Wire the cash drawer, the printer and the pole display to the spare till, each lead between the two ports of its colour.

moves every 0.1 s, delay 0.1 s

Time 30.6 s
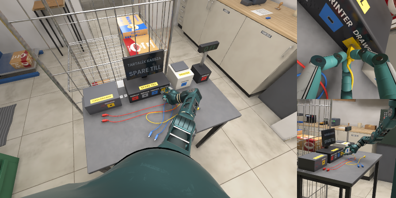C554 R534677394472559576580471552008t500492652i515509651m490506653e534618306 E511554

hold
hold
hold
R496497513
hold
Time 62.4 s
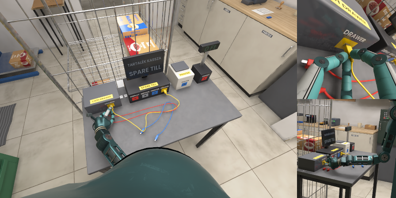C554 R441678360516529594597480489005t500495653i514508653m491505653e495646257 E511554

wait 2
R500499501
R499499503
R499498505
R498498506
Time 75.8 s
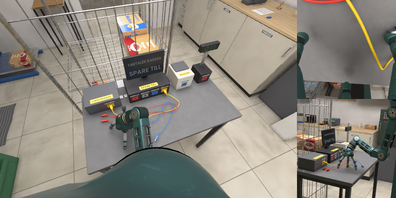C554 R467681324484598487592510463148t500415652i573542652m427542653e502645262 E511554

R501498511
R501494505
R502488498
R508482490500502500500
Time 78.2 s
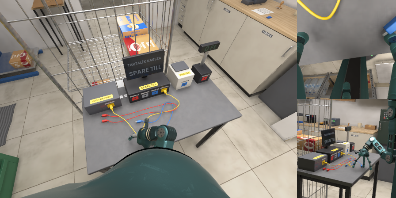C554 R494681305481598489586511451148t500415652i573542652m427542653e502646241 E511554

R492498512499496502500
R493498513498495503500
R496498514498495503500
R498498515499495502500
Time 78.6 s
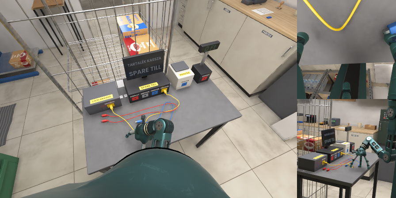C554 R491680310479597485589513457148t500415652i573542652m427542653e504647248 E511554

R500498515500495501500
R502499515500496501500
R504500514
R505500514500499500500
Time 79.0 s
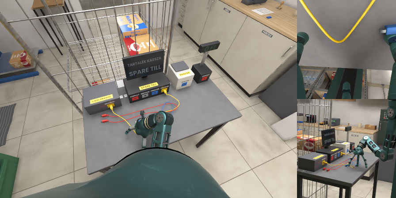C554 R491680316478596483592514462148t500415652i573542652m427542653e506646256 E511554

R505500513
R505499510
R503495505500502500500
R501489501500505500500t500503500i497498500m503499500
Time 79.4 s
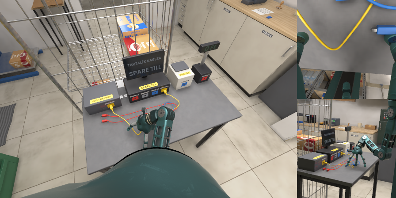C554 R493680321479596483592514463148t500415652i573542652m427542653e507645262 E511554

R498477501500508500500t500509500i492495500m507496500
R496470501500509500500t500512500i489494500m510494500
R497478501500507500500t500511500i489494500m510495500
Rt500508500i489494500m509495500
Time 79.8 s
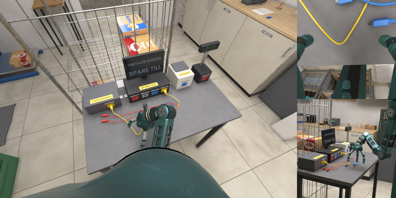C554 R492670321477596485587514453131t500426653i563537652m436537653e508645263 E511554

Rt500505500i489494500m509495500
R500500500t500505500i489494500m509495500
Rt500506500i489494500m509495500
Rt500507500i489494500m509495500
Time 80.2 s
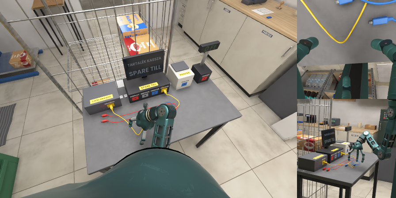C554 R492669321476596485586514451107t500434653i550529652m446531653e508645263 E511554

Rt500508500i489494500m510494500
Rt500509500i490494500m510494500
Rt500509500i490494500m510494500
Rt500509500i490494500m510494500
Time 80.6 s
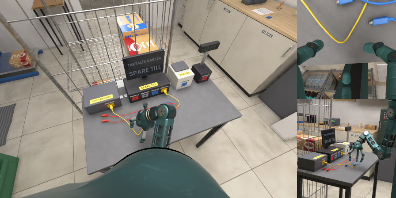C554 R492669321476596485586514451082t500444653i538522652m458524653e508645263 E511554

Rt500509500i490494500m511494500
Rt500512500i490494500m511494500
Rt500512500i490494500m511494500
Rt500512500i490494500m511493500
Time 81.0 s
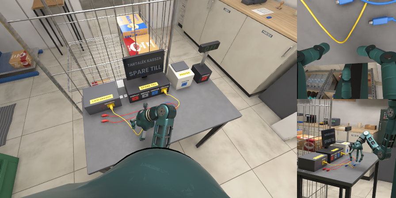C554 R492669321476596485586514451055t500457653i526515653m470517653e508645263 E511554

Rt500513500i495497500m511494500
Rt500513500i496498500m506497500
Rt500513500m504498500
Rt500505498i492496497m508496497
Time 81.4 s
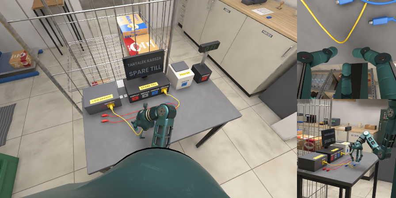C554 R492669321476596485586514451031t500473653i519511653m481511653e508645263 E511554

Rt500502500i499499500m501499500
R498499498501496502500t500502500
R494499496501492505500m498501501
R488498492501488508500
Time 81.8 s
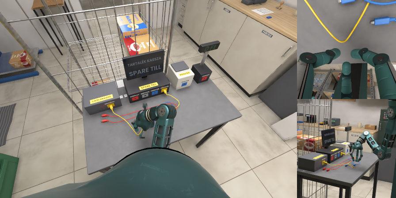C554 R491669321475596485588516455024t500478653i517510652m483510653e508645263 E511554

R483496488501485509500
R477495483502484509500
R472494480502484510500
R469493478502484510500
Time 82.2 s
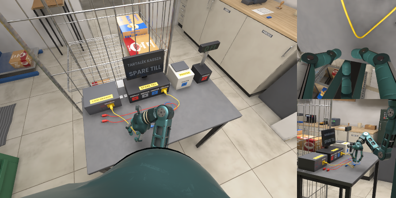C554 R483667315467592481593528475023t500479653i517510652m483510653e507645262 E511554

R467493477501484511500
R465493476501485510500
R463493475501485510500
R464492475501484511500
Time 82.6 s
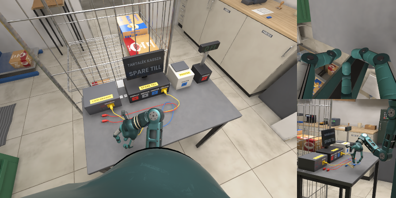C554 R468664305459588475591542497023t500479653i517510652m483510653e505646258 E511554

R465492475502484511500
R467493477502484511500
R470494479501485510500
R474494483501485510500
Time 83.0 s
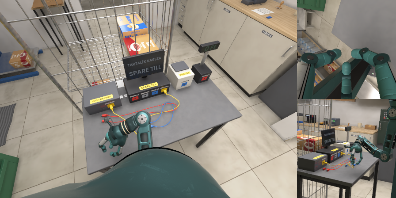C554 R453661295453582467582555519023t500479653i517510652m483510653e503646256 E511554

R478495486501485510500
R484497490501486509500
R490498493501489508500
R496499497501494505500
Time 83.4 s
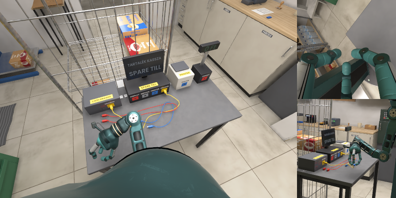C554 R445659289451576458568564536023t500479653i517510652m483510653e501646258 E511554

R499500499
R500500500500499500500
hold
hold
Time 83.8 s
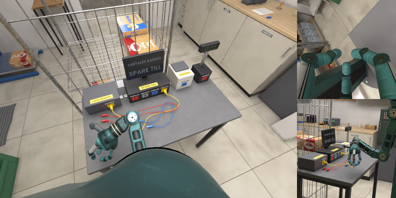C554 R444659288450575457565565539023t500479653i517510652m483510653e501646259 E511554

B500500495
B500500486
B501500474
B501500462
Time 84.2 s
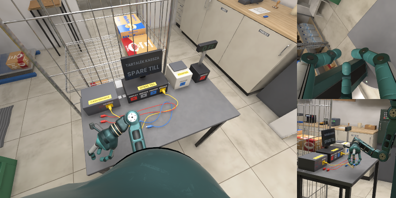C554 R444659288450575457565565539023t500479653i517510652m483510653e501646259 E511554

B501500451
R501500501 B502500442
R501500500500501500500 B502500434
B502500428
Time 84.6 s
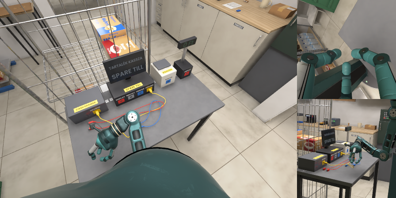C554 R444659288450575457565565539023t500479653i517510652m483510653e500646259 E511554

B502500424
B502500420
B502500420
B502500421
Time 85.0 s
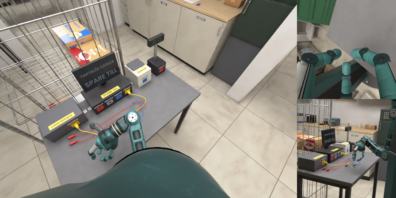C554 R444659288450575457565565539023t500479653i517510652m483510653e500646259 E511554

B502500424
B502500428
B502500435
B501500443
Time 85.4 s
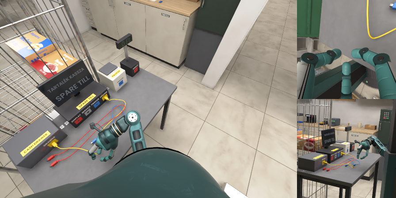C554 R444659288450575457565565539023t500479653i517510652m483510653e500646259 E511554

B501500453
B501500463
B501500474
B500500486
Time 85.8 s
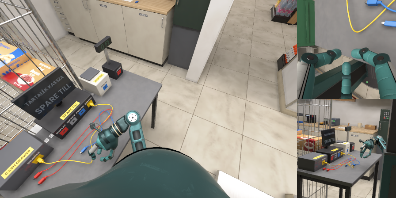C554 R444659288450575457565565539023t500479653i517510652m483510653e501646259 E511554

R499500500500499500500 B502500496
B510500500
B522500500
B533500500
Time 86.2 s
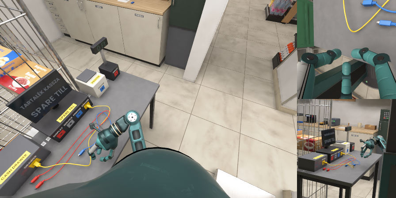C554 R444659289450575457565565539023t500479653i517510652m483510653e501646260 E511554

B543500500
B552500499
B559500498
B564500498
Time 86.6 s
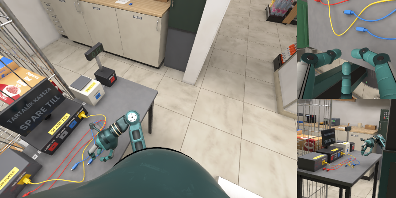C554 R444659288450575457565565539023t500479653i517510652m483510653e500646256 E511554

B567500498
B569500497
B567500497
B564500497
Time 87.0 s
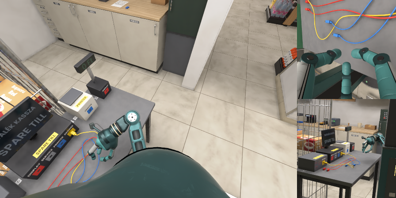C554 R444659288450575457565565539023t500479653i517510652m483510653e500646255 E511554

B559500498
B552500498
B543500499
B533500499
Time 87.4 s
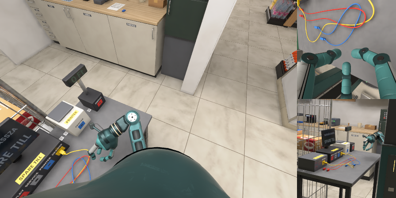C554 R444659288450575456565566539023t500479653i517510652m483510653e500646256 E511554

B523500499
B511500499
hold
hold
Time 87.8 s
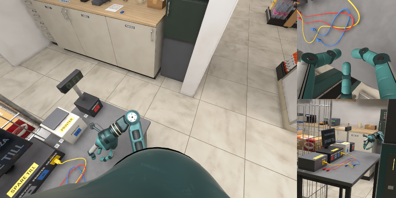C554 R444659288450575456565566539023t500479653i517510652m483510653e501646258 E511554

hold
R500500500
hold
hold
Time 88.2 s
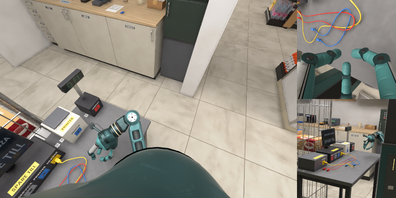C554 R444659288450575457565565539023t500479653i517510652m483510653e501646259 E511554

hold
hold
R500501500
R500507500e500507500
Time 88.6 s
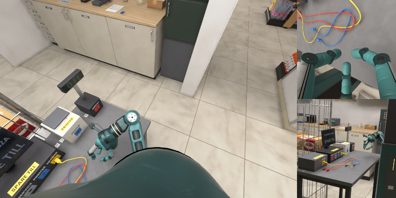C554 R444659288450575457565565539023t500479653i517510652m483510653e501646259 E511554

R500515500e500516500
R500520500e500522500
R500520500e500522501
R500516500e500517500
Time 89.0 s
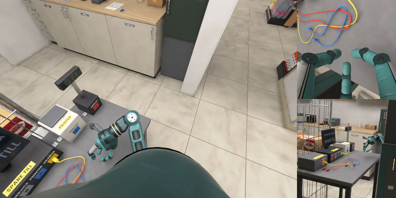C554 R444659288450575457565565539023t500479653i517510652m483510653e501645259 E511554

R500508500e500509500
hold
hold
E502500
R500501500 E514500
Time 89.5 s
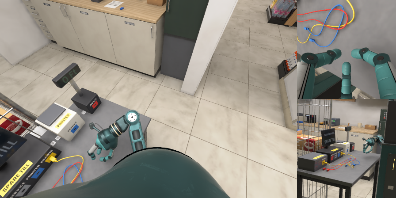C554 R444659288450575457565565539023t500479653i517510652m483510653e501646259 E511554

E540500
E573500
E606500
E630500
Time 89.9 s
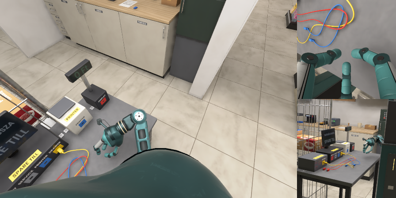C554 R452659295445575464569565530023t500479653i517510652m483510653e504646259 E519554

E644500
E645500
E632500
E608500
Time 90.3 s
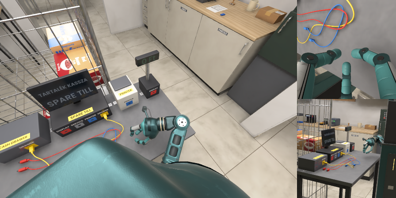C554 R492659313434575499575565488023t500479653i517510652m483510653e516646254 E552554

E573500
hold
hold
hold
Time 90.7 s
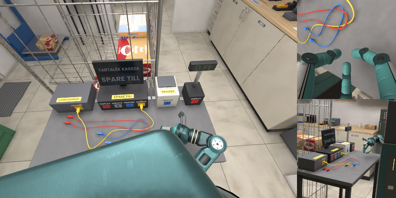C554 R522659311438575524565565461023t500479653i517510652m483510653e522646247 E573554

hold
hold
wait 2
R493501500500495500500
R484502501500490500500
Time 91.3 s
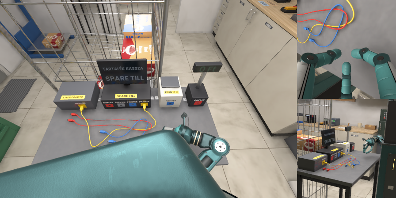C554 R523659310439575525564565460023t500479653i517510652m483510653e522646246 E574554

R472503502500486500500
R462504503500485500500
R455505502500485500500
R452505502500486500500
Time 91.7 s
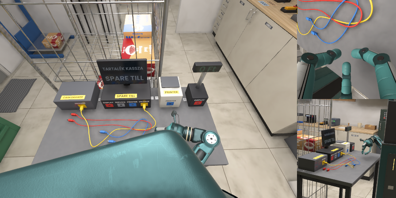C554 R512660311436575513570565472023t500479653i517510652m483510653e522646248 E574554

R451505502500487501500
R451505502500488501500
R451506502500488501500
R451506502500488500500
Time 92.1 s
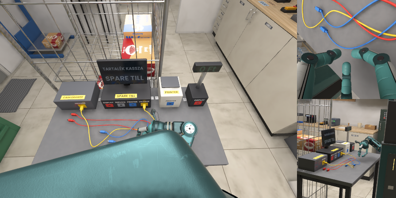C554 R491662311434575500575565486023t500479653i517510652m483510653e518646250 E574554

R452505502501488500500
R452505503501487501500
R454505503500486501500
R457504503500485501500
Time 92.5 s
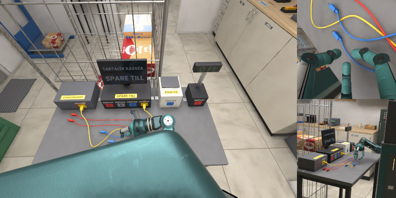C554 R471665312435575488576565501023t500479653i517510652m483510653e515645255 E574554

R468503503500486501500
R481502502500489500500
R492500501
hold
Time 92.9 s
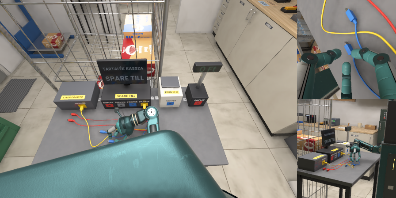C554 R457666312439575475574565516023t500479653i517510652m483510653e511643264 E574554

hold
hold
R496505494
R492509489501500501500
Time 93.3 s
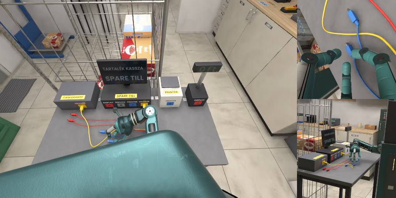C554 R456666313439575474574565516023t500479653i517510652m483510653e511642265 E574554

R494512490
R498512496
R500512500
R500511501t500503500i498499500m503498500
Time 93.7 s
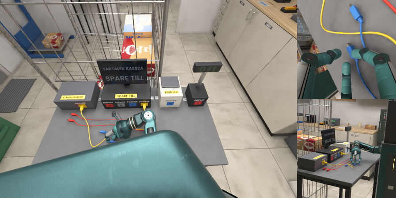C554 R454671309439575475573566517023t500479653i517510652m483510653e511644262 E574554

R500507500t500505500i496497500m505497500
R500503500t500505500
R500501500t500505500i495497500m505497500
R500501500t500505500i495497500m505497500
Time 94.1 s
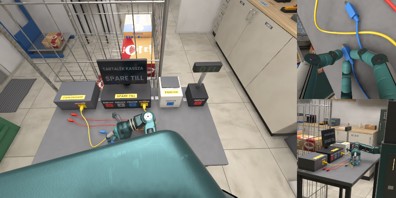C554 R454674309439575475573566517015t500484653i514508653m487508653e511644261 E574554

R500501500t500505500i500500499m501500500
R500502500t500505500m500500499
Rt500502499i496498498m505497497
Rt500505497i490494496m510494495
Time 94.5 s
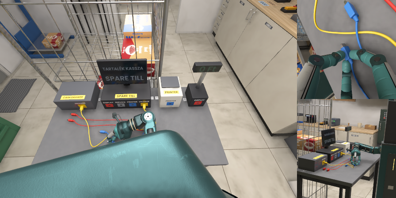C554 R454674310438575475573566517011t500488653i514508653m487507654e511644261 E574554

Rm511494495
R500500500
R500497500
R500492500i491495496m510494495
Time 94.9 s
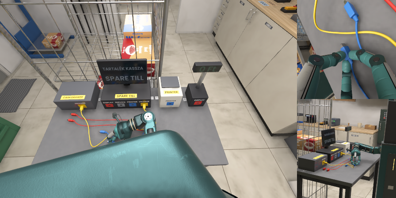C554 R454674310439575475573566517008t500489652i512507653m489507653e511644261 E574554

R500483500t500505497i489494494m511493494
R500477500t500505497i488493493m512493493
R500484499t500506497i487493493m513492493
R500494499i486492492m514492492
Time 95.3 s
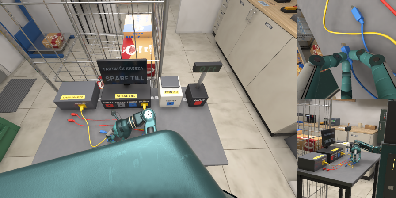C554 R454667310439575475573566517006t500492650i512507653m489506653e511643262 E574554

R500500500499500500500t500506497m515491491
hold
hold
Rt500503499i488493494m512493494
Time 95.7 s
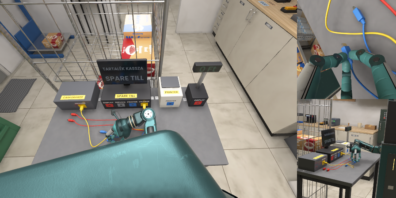C554 R454667309439575475574566516005t500493650i512507653m489506653e511643262 E574554

Rt500501500i491495496m509495496
Rm509495495
R500499500501501500500t500502499i489494495m511494494
R503495501503503497500t500504498i488493494m512493493
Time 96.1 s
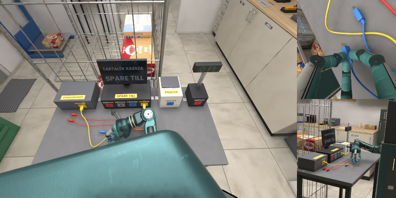C554 R454667309439575475574566516006t500492651i512507653m489506654e511643262 E574554

R506491502506506494500i487492493m513492493
R511488503509508491500t500505498i486492492m514492492
R515487504511510489500t500506497i485491491m515491491
R518486506512511489500
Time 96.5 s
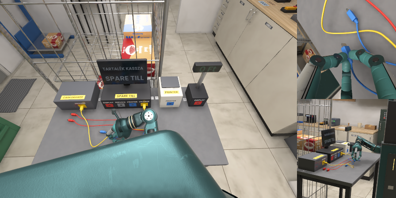C554 R458663311445583488581556516005t500493651i512507653m489506654e511644258 E574554

R522486508512511489500t500503498i488493493m513493493
R525486509511511488500t500501499i491495495m510494495
R528487510511511488500i490494495
R531487512512511488500t500503499i489494494m511494494
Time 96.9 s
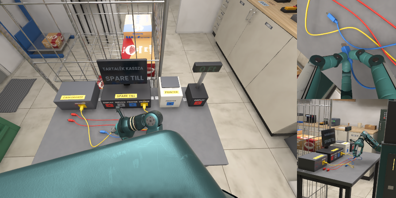C554 R468657315460591511591539509006t500493650i512507653m489506654e512645254 E574554

R533488513512511488500m512493493
R534491514512511488500
R535494515511511488500i488493493
R536496516511510488500
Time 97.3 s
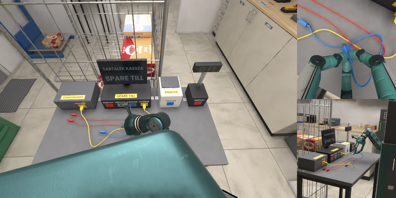C554 R483653321479592532597522499005t500493651i512507653m489506654e513646252 E574554

R537499517512510488500
R537502517512511488500t500504498i487493493m513492493
R537505517512511488500i487492493m514492492
R537508517512511488500t500505497i485492492m515491491
